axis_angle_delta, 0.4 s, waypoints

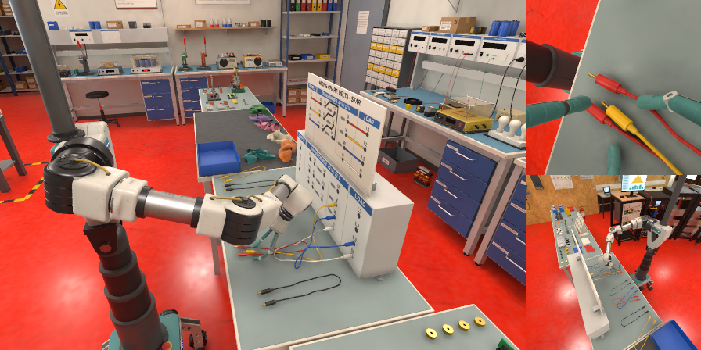R 472 -31 824, -58 19 -79, 75 -24 -61, 60, tips 0 -35 200, 31 18 199, -33 20 199. Base. Camera 284 -884 1619, 24 85 -48, 96 -28 -1

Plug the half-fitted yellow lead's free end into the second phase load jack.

position: -0.1 0.0 0.2; rotation: -0.58 0.81 -0.11 0.4; gripper: 7.8; thumb: 0.0 0.0 0.0; index: 1.4 1.7 0.2; middle: -0.2 0.5 0.2
base: 0.0 0.0 0.0
